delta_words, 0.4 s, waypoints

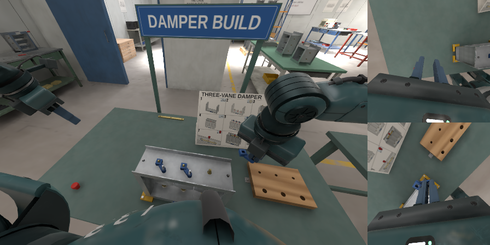R 202 303 194, 17 97 14, 63 0 -77, 5. L -354 249 296, 15 96 26, 86 0 -50, 24. Base. Head 11 42. Camera 574, 0 67 74, 100 0 0

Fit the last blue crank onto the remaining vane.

R left 85 up 5 near 35 cw 5 tipleft 1 close 5 L away 1 B500500500
